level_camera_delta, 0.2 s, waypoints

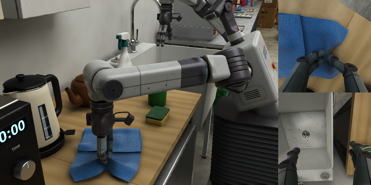R 134 310 1379, 0 100 0, -42 0 -91, 126, tips 0 -75 146, 12 74 147, -12 74 147. L -97 466 614, 0 100 -4, -4 -4 -100, 0, tips 0 12 146, 12 -5 147, -12 -5 147. Camera 501, 0 40 92, 100 0 0

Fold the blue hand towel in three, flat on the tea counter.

R501500500500500500500 L501480513489500500500t500488495i500511496m500508497
